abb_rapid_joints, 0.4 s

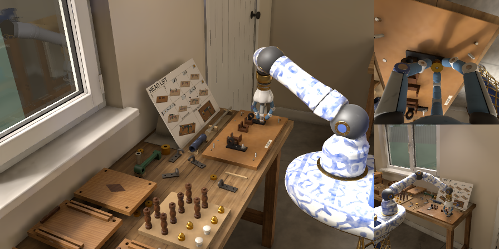R joints 16 63 -51 79 52 62 122, 457 -390 47, 1 0 -100, -95 30 -1, 26, tips 0 -20 146, 19 10 146, -17 11 146. Torso joints 519. Base. Camera -14 1174 893, 43 -77 -47, -88 -46 -5
MoveAbsJ [15.6,63.1,-50.7,79.2,51.8,61.8,122.4], vmax, fine, tool0;
g_MoveTo 25.6;
Set_thumb [0.0,-20.2,145.7];
Set_index [19.0,9.9,146.2];
Set_middle [-17.4,11.4,146.2];
Set_torso [518.9];
Set_base [0.0,0.0,0.0];

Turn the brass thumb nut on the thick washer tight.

MoveAbsJ [19.7,59.2,-42.2,79.2,43.1,57.6,72.6], vmax, fine, tool0;
g_MoveTo 28.5;
Set_thumb [0.0,-21.7,145.7];
Set_index [19.0,10.9,146.2];
Set_middle [-18.9,11.4,146.2];
Set_base [0.0,-0.1,0.0];
